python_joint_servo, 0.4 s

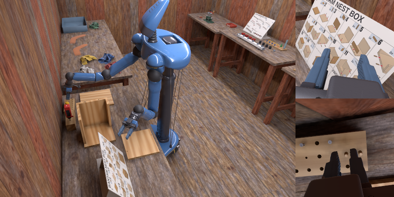R joints 0 53 51 0 -88 -1, 765 -216 90, 26 0 -97, 1 -100 0, 20. L joints 46 -3 141 0 -64 0, 412 556 247, 67 69 -27, 72 -70 0, 50. Torso joints 556. Base. Camera 587 1560 1300, -26 -76 -60, -95 31 2
right.servo_j([-0.001, 0.918, 0.884, -0.002, -1.541, -0.011])
right.gripper.move(0.020)
left.servo_j([0.796, -0.044, 2.454, -0.004, -1.111, 0.003])
left.gripper.move(0.050)
torso.move(0.556)
base.move(0.000, 0.000, 0.000)

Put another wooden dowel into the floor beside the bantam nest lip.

right.servo_j([0.003, 0.905, 0.839, 0.005, -1.482, -0.004])
left.servo_j([0.795, -0.045, 2.453, -0.005, -1.108, 0.004])
